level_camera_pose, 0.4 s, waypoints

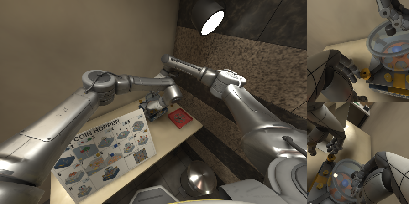R 22 483 589, -1 100 0, -92 -1 -39, 0, tips 18 46 131, 24 58 133, 6 60 133, -11 64 132. L 0 541 439, 0 100 0, 98 0 -21, 39, tips 14 -24 134, 25 -80 136, 6 -78 136, -11 -78 131. Base. Head -10 44. Camera 647, 0 70 72, 100 0 0
R506621397499600500408499461000t500500500i500500500m500500500r500500500 L500635360500600500598500479039t500500500i500500500m500500500r500500500 B500500500 E500500

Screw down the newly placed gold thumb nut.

R506625397500600500408500461000t500508497i499497499m500498500 L501636368500600500598500479036t500499500i500505499 E500501
